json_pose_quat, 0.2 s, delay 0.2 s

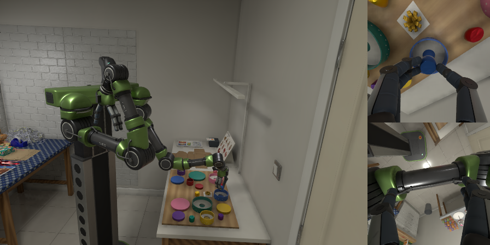R 272 -205 1459, 0 0 -100, 100 0 0, 126, tips 0 -75 146, 12 74 147, -12 74 147. L 580 508 898, 1 -1 -100, 26 97 -1, 28, tips 0 23 145, 12 -22 147, -12 -22 146. Base. Camera 1042 -834 1742, -49 83 -27, 85 52 4
{"right": {"position": [0.272, -0.205, 1.459], "rotation": [0.001, -0.707, -0.707, 0.001], "gripper": 0.126, "thumb": [0.000, -0.075, 0.146], "index": [0.012, 0.074, 0.147], "middle": [-0.012, 0.074, 0.147]}, "left": {"position": [0.580, 0.508, 0.898], "rotation": [0.007, 0.129, 0.992, -0.004], "gripper": 0.028, "thumb": [0.000, 0.023, 0.145], "index": [0.012, -0.022, 0.147], "middle": [-0.012, -0.022, 0.146]}, "base": [0.000, 0.000, 0.000]}

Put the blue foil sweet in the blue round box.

{"right": {"position": [0.271, -0.205, 1.460]}, "left": {"position": [0.582, 0.507, 0.885], "rotation": [0.011, 0.129, 0.992, -0.005], "gripper": 0.013, "thumb": [0.000, 0.019, 0.144], "index": [0.012, -0.019, 0.145], "middle": [-0.012, -0.018, 0.145]}}
